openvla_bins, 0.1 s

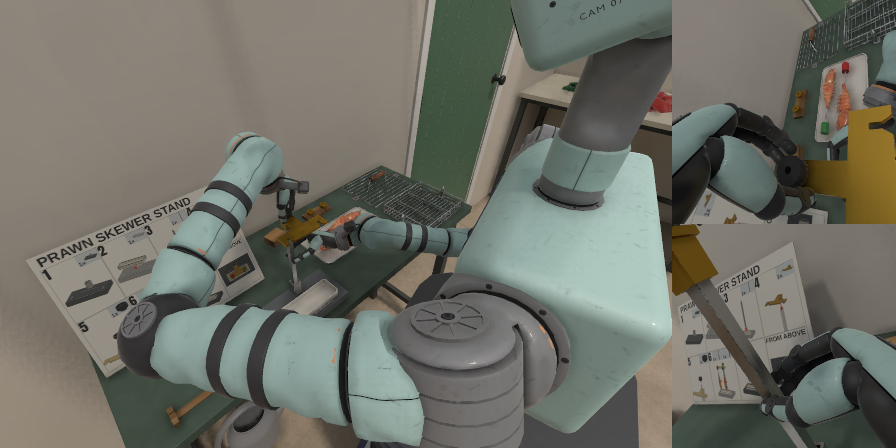R -104 81 815, -68 66 -31, -69 -45 57, 7, tips 13 30 105, 21 50 105, 5 50 105. L -108 -26 720, 2 79 62, -8 62 -78, 32, tips 13 -17 104, 20 -62 105, 5 -62 105. Base. Camera 727, -2 -78 -63

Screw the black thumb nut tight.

128 128 128 128 128 128 0 128 128 128 128 128 128 128 128 128 128 128 128 128 95 103 103 128 128 128 128 128 128 128 128 128 128 128 128
